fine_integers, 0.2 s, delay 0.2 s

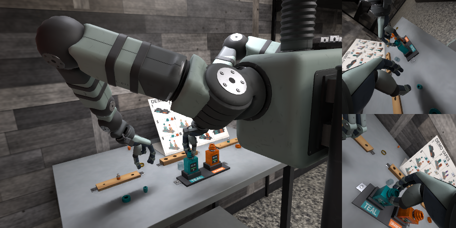R 402 62 107, 1 2 -100, 100 -7 1, 19, tips 13 21 104, 20 52 106, 5 54 106, -8 36 47. L 410 247 116, -1 -1 -100, -26 97 -1, 35, tips 12 -15 104, 20 -64 106, 5 -63 105, -8 -34 55. Base. Camera -240 497 451, 85 -48 -24, -50 -86 -7
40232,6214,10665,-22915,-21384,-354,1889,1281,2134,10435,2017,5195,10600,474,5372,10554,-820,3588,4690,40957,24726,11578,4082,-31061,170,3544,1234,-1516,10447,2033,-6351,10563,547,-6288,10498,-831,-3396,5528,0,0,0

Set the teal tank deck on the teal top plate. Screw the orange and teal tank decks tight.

40303,6094,10650,-22938,-21376,-298,407,1499,3322,10138,1928,4495,10331,534,4666,10273,-818,3592,4682,41047,24583,11560,4084,-31059,149,3554,1220,-1522,10446,2031,-6324,10562,550,-6283,10501,-829,-3371,5510,7,7,1
